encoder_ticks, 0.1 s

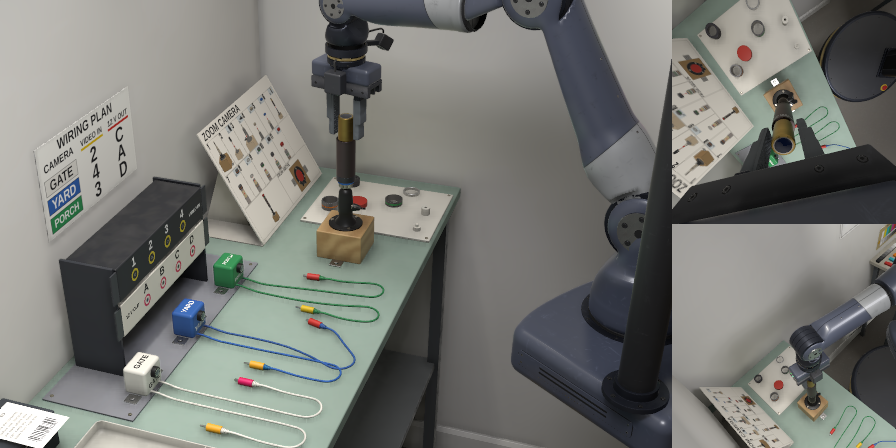R joints -20 39 58 0 84 -91, 563 179 235, -1 0 -100, -94 -35 1, 38. Torso joints 406. Camera -671 1115 912, 70 -52 -49, -60 -80 0
1826,2486,2709,2048,3000,1011,38,406

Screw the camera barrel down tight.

1825,2487,2707,2047,3001,705,38,406
